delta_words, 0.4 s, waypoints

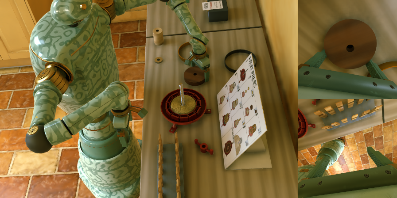R -242 1181 912, 0 100 2, -11 2 -99, 110. L 64 1475 1472, -2 100 -2, -51 0 86, 105. Base. Camera 1489, -10 74 67, 99 13 0

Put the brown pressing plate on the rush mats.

R right 0 tipaway 0 L left 3 up 66 near 8 tipaway 0 close 10
